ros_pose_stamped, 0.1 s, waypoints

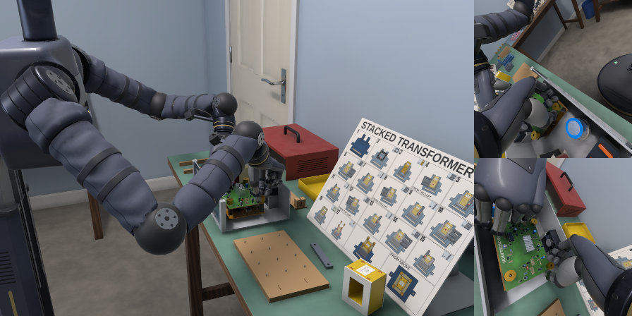R 543 -107 891, -1 -1 -100, 68 73 -1, 18, tips 14 27 124, 24 61 126, 6 60 125, -10 43 56, -22 42 51. L 449 7 893, 0 0 -100, 30 96 0, 12, tips 7 -34 122, 23 -63 125, 6 -59 124, -10 -43 56, -22 -42 51. Base. Camera 243 -1077 1397, 22 90 -37, 97 -24 -2
right_pose: {position: {x: 0.5429, y: -0.1070, z: 0.8913}, orientation: {x: -0.367, y: -0.930, z: 0.004, w: 0.001}}
right_gripper: {position: 0.0184}
right_thumb: {thumb_x: 0.0137, thumb_y: 0.0272, thumb_z: 0.1238}
right_index: {index_x: 0.0245, index_y: 0.0610, index_z: 0.1257}
right_middle: {middle_x: 0.0062, middle_y: 0.0600, middle_z: 0.1246}
right_ring: {ring_x: -0.0105, ring_y: 0.0431, ring_z: 0.0557}
right_little: {little_x: -0.0220, little_y: 0.0419, little_z: 0.0511}
left_pose: {position: {x: 0.4489, y: 0.0070, z: 0.8925}, orientation: {x: -0.150, y: -0.989, z: 0.000, w: 0.001}}
left_gripper: {position: 0.0118}
left_thumb: {thumb_x: 0.0069, thumb_y: -0.0342, thumb_z: 0.1222}
left_index: {index_x: 0.0231, index_y: -0.0633, index_z: 0.1252}
left_middle: {middle_x: 0.0056, middle_y: -0.0587, middle_z: 0.1236}
left_ring: {ring_x: -0.0100, ring_y: -0.0429, ring_z: 0.0557}
left_little: {little_x: -0.0218, little_y: -0.0418, little_z: 0.0507}
base: {forward: 0.0000, left: 0.0000, turn_left: 0.000}

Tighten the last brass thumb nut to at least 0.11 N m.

right_pose: {position: {x: 0.5441, y: -0.1081, z: 0.8942}, orientation: {x: -0.170, y: -0.985, z: 0.005, w: 0.001}}
right_gripper: {position: 0.0183}
right_thumb: {thumb_x: 0.0137, thumb_y: 0.0286, thumb_z: 0.1238}
right_index: {index_x: 0.0245, index_y: 0.0630, index_z: 0.1257}
right_middle: {middle_x: 0.0052, middle_y: 0.0620, middle_z: 0.1246}
right_ring: {ring_x: -0.0105, ring_y: 0.0421, ring_z: 0.0567}
right_little: {little_x: -0.0213, little_y: 0.0411, little_z: 0.0515}
left_pose: {position: {x: 0.4491, y: 0.0073, z: 0.8931}, orientation: {x: -0.041, y: -0.999, z: 0.000, w: 0.002}}
left_gripper: {position: 0.0111}
left_thumb: {thumb_x: 0.0073, thumb_y: -0.0347, thumb_z: 0.1220}
left_index: {index_x: 0.0231, index_y: -0.0624, index_z: 0.1252}
left_middle: {middle_x: 0.0057, middle_y: -0.0579, middle_z: 0.1232}
left_ring: {ring_x: -0.0100, ring_y: -0.0428, ring_z: 0.0557}
left_little: {little_x: -0.0213, little_y: -0.0417, little_z: 0.0514}
base: {forward: 0.0001, left: -0.0001, turn_left: 0.000}
